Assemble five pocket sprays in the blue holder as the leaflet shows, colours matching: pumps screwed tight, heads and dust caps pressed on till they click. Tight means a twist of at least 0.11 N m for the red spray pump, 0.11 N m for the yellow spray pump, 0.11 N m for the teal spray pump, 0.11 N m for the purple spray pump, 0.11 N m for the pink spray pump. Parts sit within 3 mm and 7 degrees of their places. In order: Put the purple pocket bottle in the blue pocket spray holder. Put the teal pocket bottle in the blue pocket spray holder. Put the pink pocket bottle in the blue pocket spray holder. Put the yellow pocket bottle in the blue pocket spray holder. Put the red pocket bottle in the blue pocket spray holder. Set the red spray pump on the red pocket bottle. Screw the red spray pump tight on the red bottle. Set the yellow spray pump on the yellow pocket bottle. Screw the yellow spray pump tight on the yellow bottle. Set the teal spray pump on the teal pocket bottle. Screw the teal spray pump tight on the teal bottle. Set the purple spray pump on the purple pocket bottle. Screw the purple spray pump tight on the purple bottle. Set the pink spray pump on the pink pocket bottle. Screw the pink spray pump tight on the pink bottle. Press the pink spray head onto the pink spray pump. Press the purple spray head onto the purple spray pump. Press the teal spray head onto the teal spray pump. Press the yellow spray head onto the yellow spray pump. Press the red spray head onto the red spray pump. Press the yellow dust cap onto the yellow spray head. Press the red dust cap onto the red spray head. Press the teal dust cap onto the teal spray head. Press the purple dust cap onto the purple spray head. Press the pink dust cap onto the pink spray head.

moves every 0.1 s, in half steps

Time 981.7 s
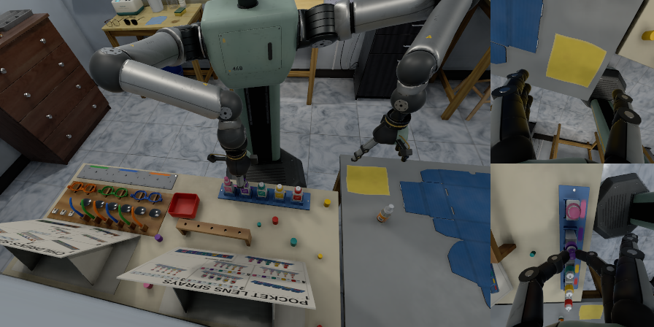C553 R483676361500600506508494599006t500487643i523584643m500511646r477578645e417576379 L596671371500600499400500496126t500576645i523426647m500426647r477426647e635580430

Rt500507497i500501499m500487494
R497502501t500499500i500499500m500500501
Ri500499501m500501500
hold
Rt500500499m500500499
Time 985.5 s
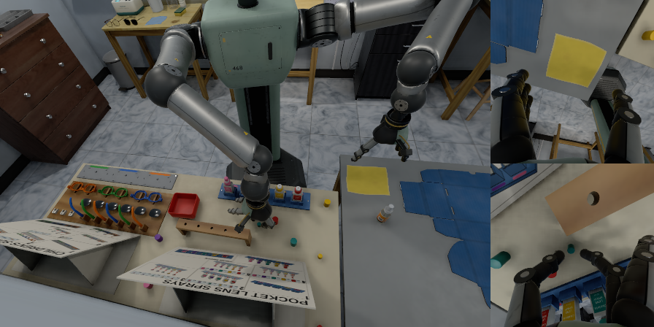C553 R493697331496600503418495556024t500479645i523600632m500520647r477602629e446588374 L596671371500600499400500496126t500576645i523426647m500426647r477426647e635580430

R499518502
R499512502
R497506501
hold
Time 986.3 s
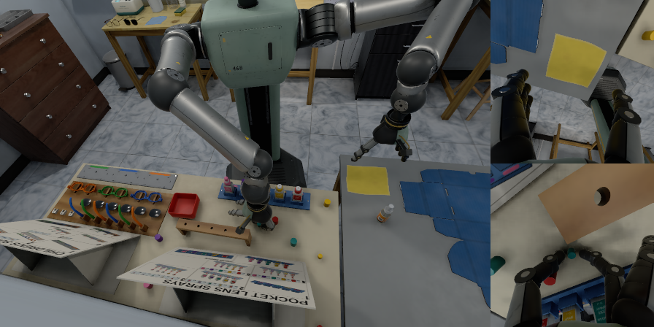C553 R493700331496600503418495556019t500480645i523602630m500517647r477602629e447590373 L596671371500600499400500496126t500576645i523426647m500426647r477426647e635580430

Rt500504501m500494500
Rt500504501m500494500
Rt500505500m500494500
Rt500506500m500494500
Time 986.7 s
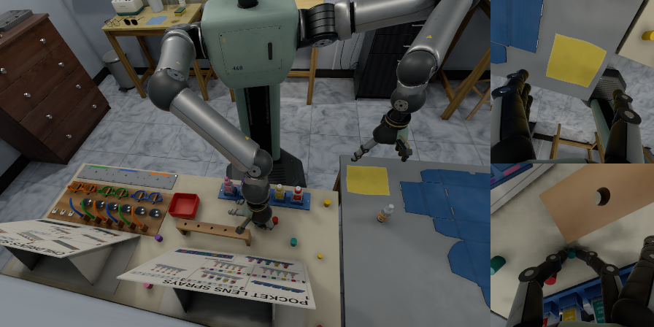C553 R493700331496600503418495556011t500484646i523602629m500512648r477602629e447590373 L596671371500600499400500496126t500576645i523426647m500426647r477426647e635580430

Rt500503499i500499501m500496498r500499501
Ri500496503r500498502
R498490503i500495504r500497502
R499480502i500495504r500497502
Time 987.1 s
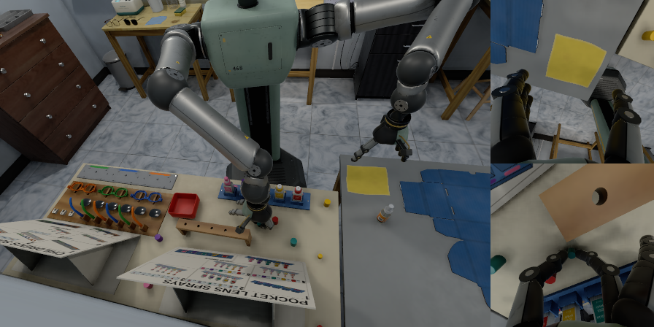C553 R493699331496600503418495556010t500484645i523599632m500512647r477600632e447589373 L596671371500600499400500496126t500576645i523426647m500426647r477426647e635580430

R499472502
R498470503i500497502r500496503
R499474502
R499484502
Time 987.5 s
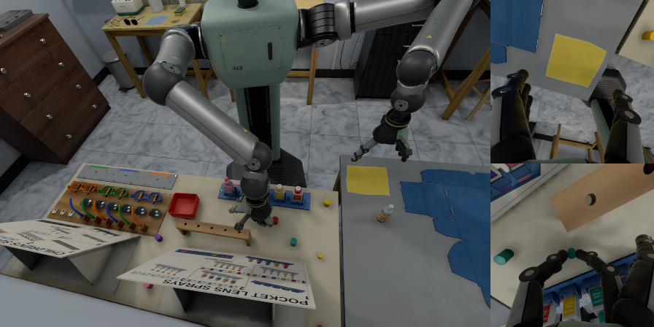C553 R493693331496600503418495557010t500484645i523595635m500512647r477596634e446586374 L596671371500600499400500496126t500576645i523426647m500426647r477426647e635580430

hold
R498496503
hold
hold
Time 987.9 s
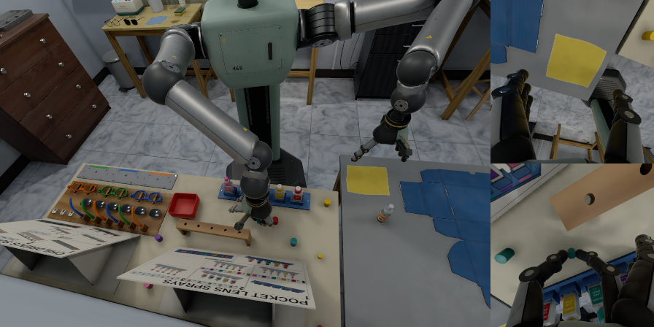C553 R493693331496600503418495556010t500484645i523595635m500512647r477595635e446585374 L596671371500600499400500496126t500576645i523426647m500426647r477426647e635580430

R499486502
R498468503
R499442509500504500500
R499422516500510500500
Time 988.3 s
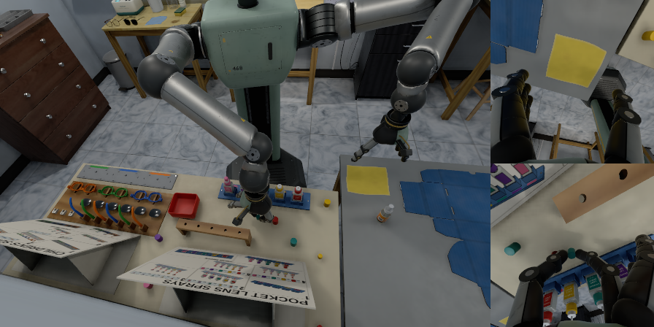C553 R494684332496600503419495558010t500484645i523595635m500512647r477595635e445581375 L596671371500600499400500496126t500576645i523426647m500426647r477426647e635580430

R502420527500530500500
R503430540503552499500
R506446551503566499500
R507462556502568501500e475486506
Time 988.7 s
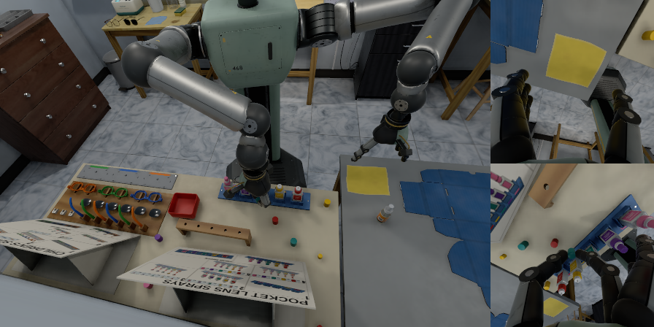C553 R495671341498600505448495585010t500484645i523595635m500512647r477595635e438574377 L596671371500600499400500496126t500576645i523426647m500426647r477426647e635580430

R509480565502568501500e481482507
R510494570502564501500e481492504
R510506563500548500500e482508498
R507516554501532498500e487518494
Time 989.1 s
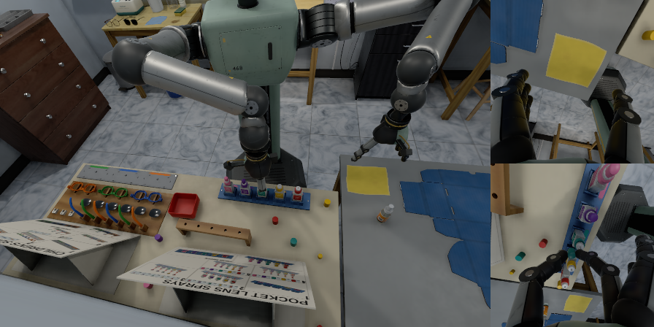C553 R497670354499600505486495599010t500484645i523595635m500512647r477595635e433572378 L596671372500600499400500496126t500576645i523426647m500426647r477426647e635580430

R504518535503516499500
R502516520
R501508510
hold
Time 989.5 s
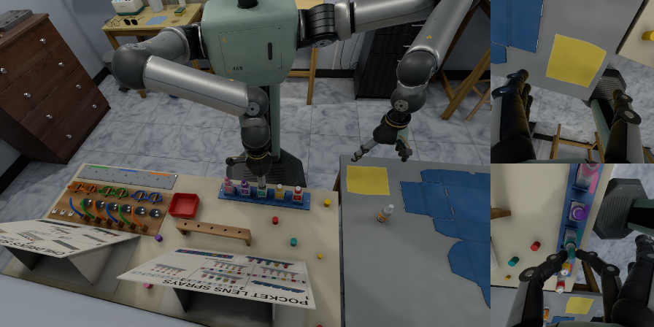C553 R498673358499600506491494599010t500484645i523595635m500512647r477595635e432575377 L596671371500600499400500496126t500576645i523426647m500426647r477426647e635580430

R499498502
hold
Rt500505498m500492497
R499502502t500515493i500499501m500478489r500498501
R499506502t500525487i500497503m500464477r500495504
R498506503t500531481i500495504m500457467r500494504
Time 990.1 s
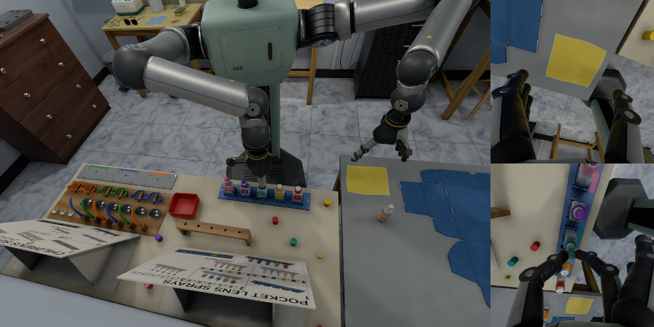C553 R498674358499600506490494599007t500486644i523594636m500510646r477593636e433575377 L596671371500600499400500496126t500576645i523426647m500426647r477426647e635580430

Ri500493504m500457468r500493504
R499500502i500493504r500493504
R500500500t500529483i500493504r500493504
R498500499i500493504m500456467r500494503
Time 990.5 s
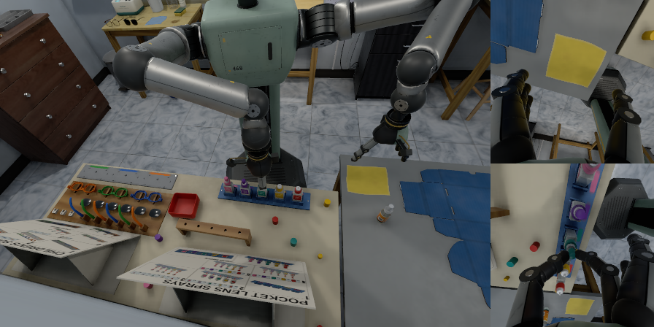C553 R498674358499600506490494599006t500487644i523586641m500511646r477585641e433575377 L596671371500600499400500496126t500576645i523426647m500426647r477426647e635580430

R497500498i500493504r500494503
R494500501i500494503r500495503
hold
R497500505
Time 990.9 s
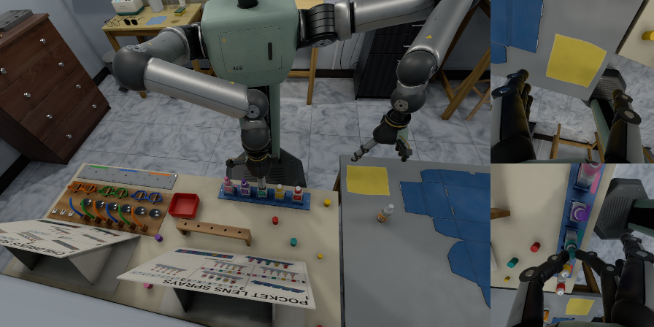C553 R498674358500600506490494599006t500487644i523579645m500511646r477579645e432576377 L596671371500600499400500496126t500576645i523426647m500426647r477426647e635580430

R501502503
R499506502
R499510502
R498512503
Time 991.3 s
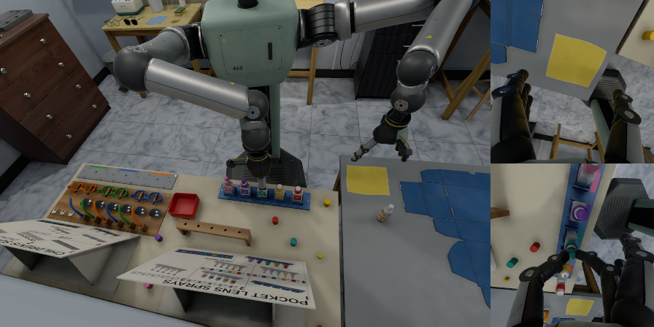C553 R498675358500600506490494599006t500487644i523579645m500511646r477578645e433576376 L596671372500600499400500496126t500576645i523426647m500426647r477426647e635580430

R496514502
R496518502
R496518502
hold
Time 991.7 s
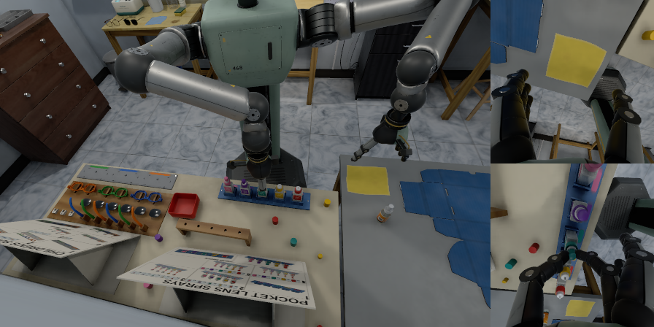C553 R498677358500600506490494599006t500487643i523579645m500511646r477578645e433577376 L596671372500600499400500496126t500576645i523426647m500426647r477426647e635580430

R496510502
R496504502
R496496502
R498492503
R498490503
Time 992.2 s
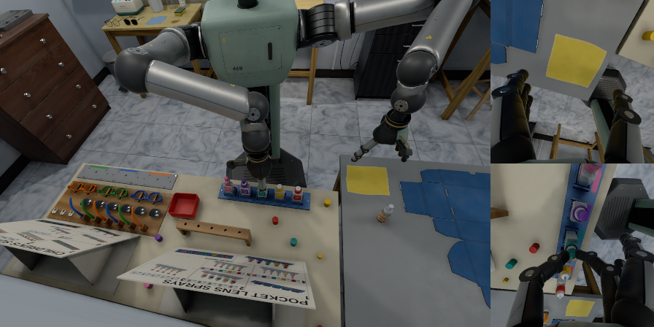C553 R498676358499600507490493599006t500487643i523579645m500511646r477578645e433577376 L596671371500600499400500496126t500576645i523426647m500426647r477426647e635580430

hold
hold
hold
hold
R499502502
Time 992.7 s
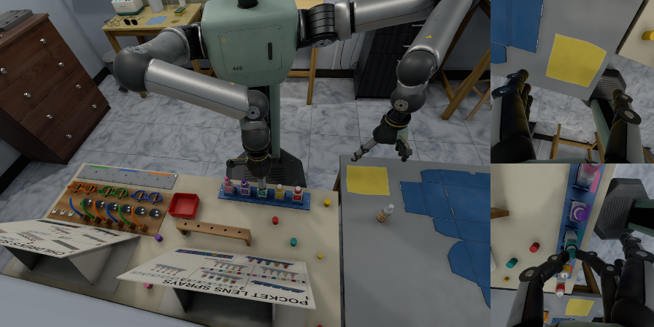C553 R498675358499600506490494599006t500487643i523579645m500511646r477578645e433576376 L596671371500600499400500496126t500576645i523426647m500426647r477426647e635580430

R499504502t500521489m500465478
Rt500508497m500486494
Rt500499500m500500501
Rm500501500
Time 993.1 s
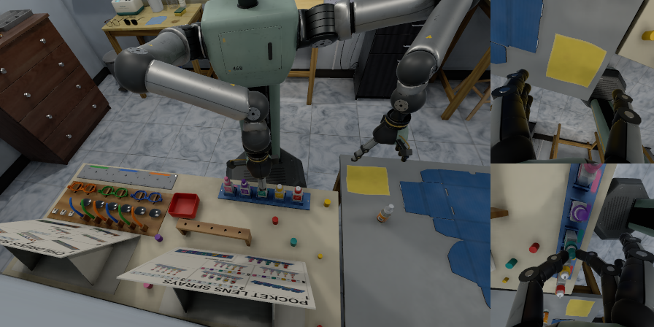C553 R498676358499600506490494599010t500485644i523579645m500513647r477578645e433577376 L596671371500600499400500496126t500576645i523426647m500426647r477426647e635580430

Rt500500499
Rt500500499m500500499
Rt500498499m500502499
Rt500495500i500508496m500506499r500508496
Rt500493501i500515491m500506500r500514492
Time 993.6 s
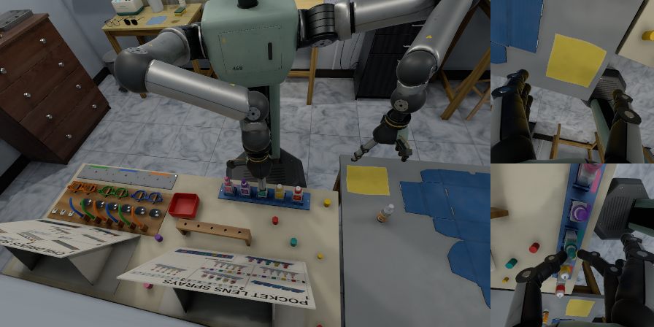C553 R498676358499600506490494599017t500482644i523582643m500517646r477582643e433577376 L596671371500600499400500496126t500576645i523426647m500426647r477426647e635580430

Rt500495501i500516490m500504500r500514492
Rt500498501i500515490r500513491
Ri500511492r500511492
Rr500509493
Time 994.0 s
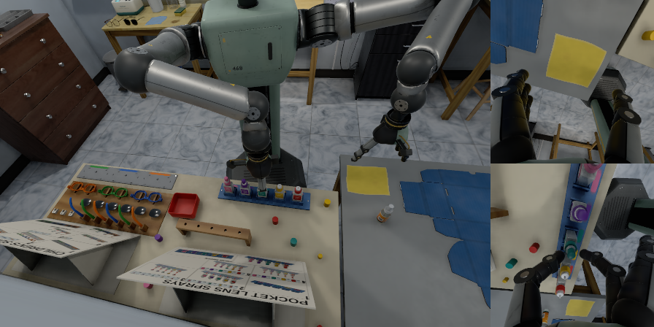C553 R498676358499600506490494599023t500479645i523600631m500519646r477598633e433577376 L596671371500600499400500496126t500576645i523426647m500426647r477426647e635580430

Ri500503497
hold
R498496503r500501499
R499488502497500501500i500501499r500501499
R499476502496500500500
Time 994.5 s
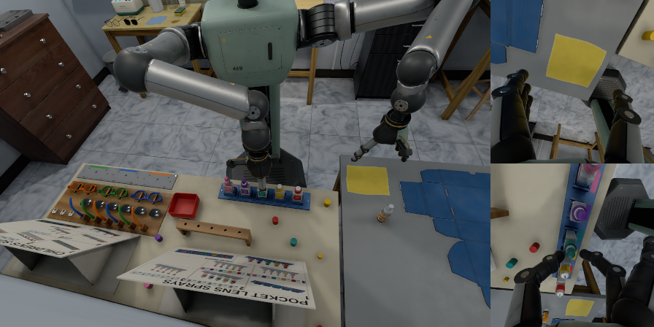C553 R498675358499600506490494599023t500479645i523602629m500519646r477601630e433576376 L596671371500600499400500496126t500576645i523426647m500426647r477426647e635580430

R501464503494500499500r500502498
R501458503491500499500
R499464502
R499478502
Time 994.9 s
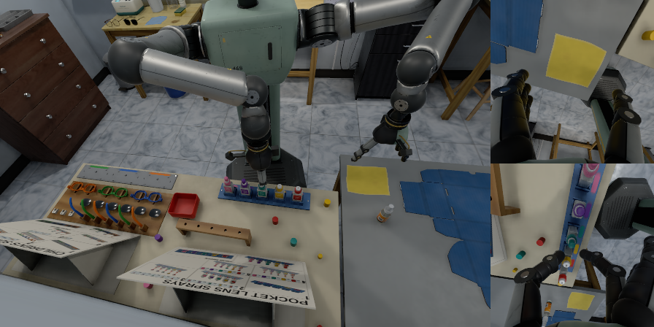C553 R499667358500600501490499600023t500479645i523602629m500519646r477601631e431571378 L596671372500600499400500496126t500576645i523426647m500426647r477426647e635580430

R500488500
hold
hold
hold
B501499504
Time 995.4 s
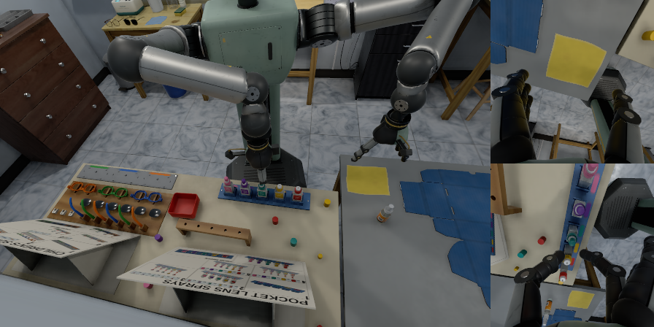C553 R499666357500600501490499600023t500479645i523602629m500519646r477601631e432571379 L596671371500600499400500496126t500576645i523426647m500426647r477426647e635580430

B506495514
B514489529
B522483543
B527479555
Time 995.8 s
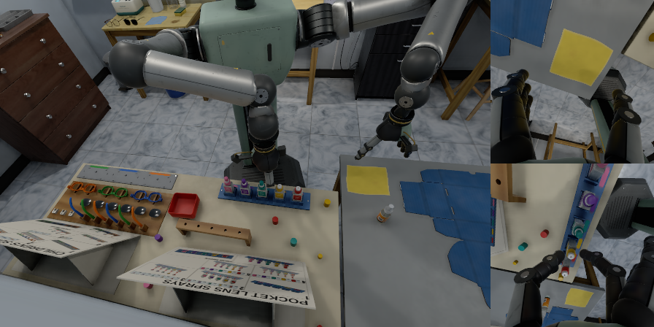C553 R504666353500600501482499598023t500479645i523602629m500519646r477601631e435571368 L600670375500600499401500488126t500576645i523426647m500426647r477426647e634580435

B531476564
R498498503 B534474569
B536473574
B534475570
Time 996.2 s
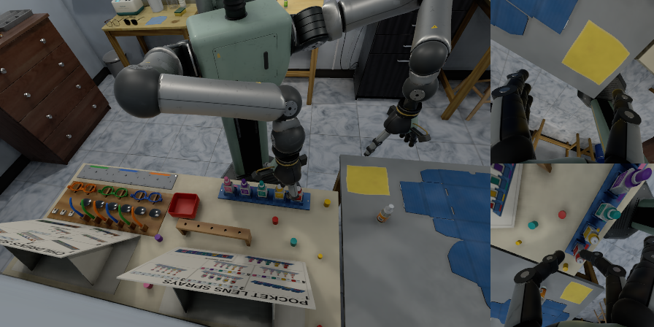C553 R519666341500600501463499593023t500479645i523602629m500519646r477601631e448571343 L608671382501600499405500468126t500576645i523426647m500426647r477426647e629580450

B533476566
B529479559
B523483547
B516487535
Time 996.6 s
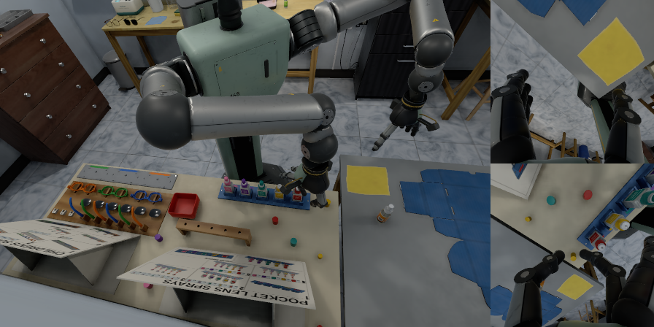C553 R534666334499600501447499585023t500479645i523602629m500519646r477601631e464571324 L614671390501600499413500451126t500576645i523426647m500426647r477426647e623580461

B509492520
hold
hold
hold
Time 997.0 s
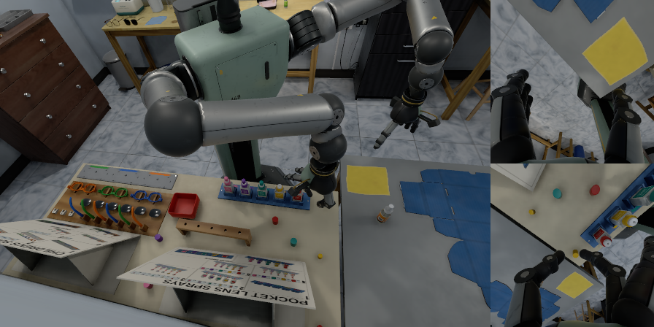C553 R537666334499600501444499583023t500479645i523602629m500519646r477601631e468571320 L615671392501600499414500448126t500576645i523426647m500426647r477426647e622580463

hold
hold
hold
hold
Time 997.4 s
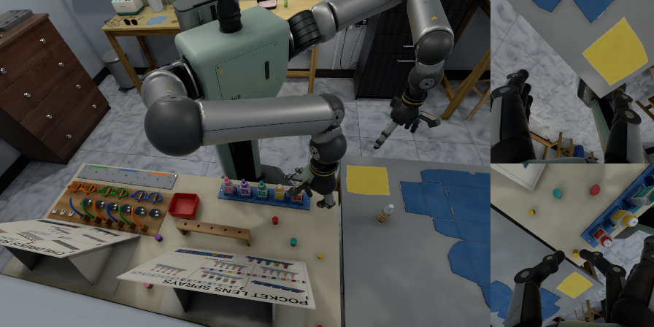C553 R537666334499600501444499583023t500479645i523602629m500519646r477601631e467571320 L615671392501600499414500448126t500576645i523426647m500426647r477426647e622580463

hold
R499502487500502500500t500499500m500501500e504492505
R499510471500506500500e505488508
R502524452502512501500e507508500
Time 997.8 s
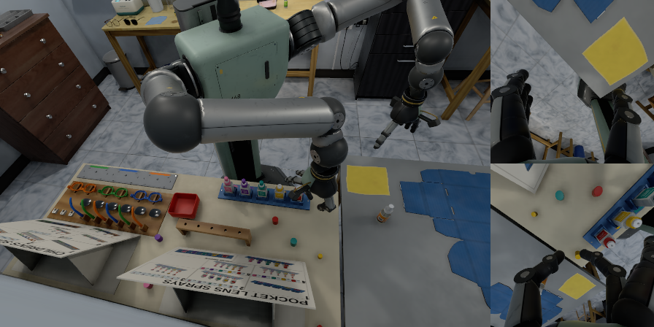C553 R537667331499600501446499584024t500479645i523602629m500520646r477601631e468569321 L615671392501600499414500448126t500576645i523426647m500426647r477426647e622580463

R503542436502518501500e510530492
R502558428503524499500
R502564428503526499500
R502566433502526501500
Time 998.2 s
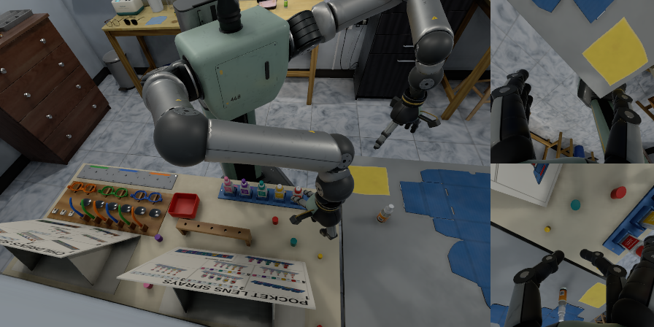C553 R538679316499600504460496592024t500478645i523602629m500520646r477601631e470578318 L615671392501600499414500448126t500576645i523426647m500426647r477426647e622580463

R502566440502524501500
R502558452500516500500
R500548462500510500500
R499532476
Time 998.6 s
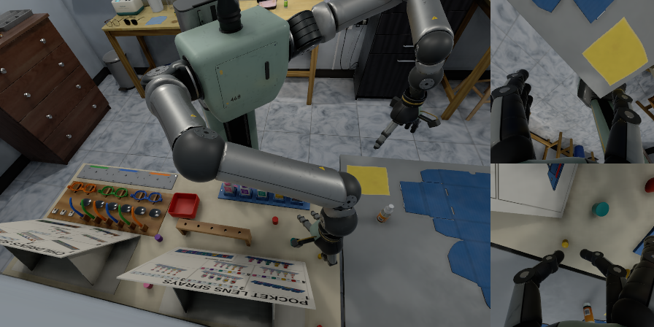C553 R539692305498600505473494596024t500478645i523602629m500520646r477601631e474588318 L615671392501600499414500448126t500576645i523426647m500426647r477426647e622580463

R499518487
R498508496
hold
hold
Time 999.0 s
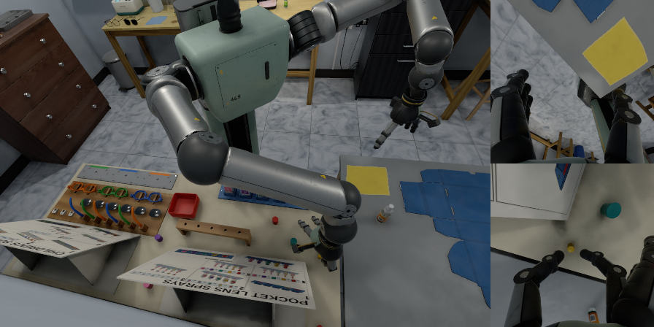C553 R539695303498600505473495596024t500478645i523602629m500520646r477601631e475590318 L615671392501600499414500448126t500576645i523426647m500426647r477426647e622580463

hold
R498508499
R498518499
R497522501
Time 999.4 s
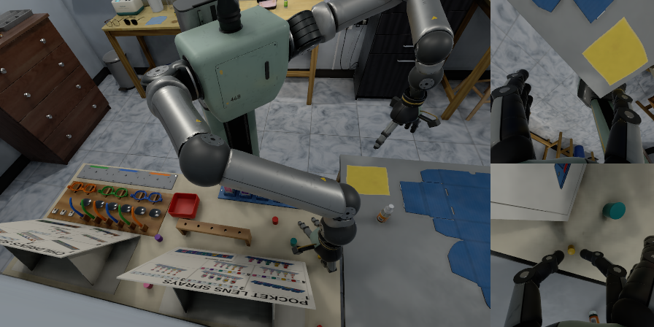C553 R539697303498600505473495596024t500478645i523602629m500520646r477601631e475591318 L615671392501600499414500448126t500576645i523426647m500426647r477426647e622580463

R499518502
R499512502
R497506501
R497502501
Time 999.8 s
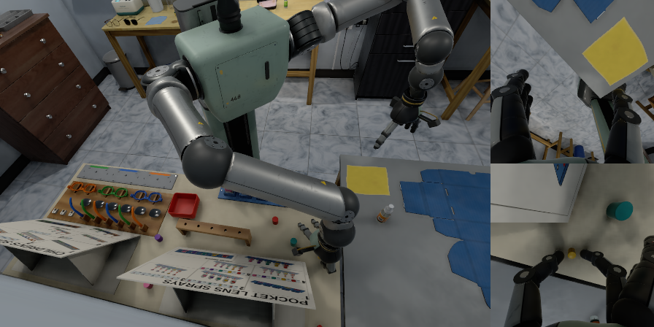C553 R539700303498600505473495596024t500478645i523602629m500520646r477601631e476593318 L615671392501600499414500448126t500576645i523426647m500426647r477426647e622580463

hold
Rt500501500m500499500r500502498
Rt500504500m500496500
hold
Rt500504500m500496500r500502498
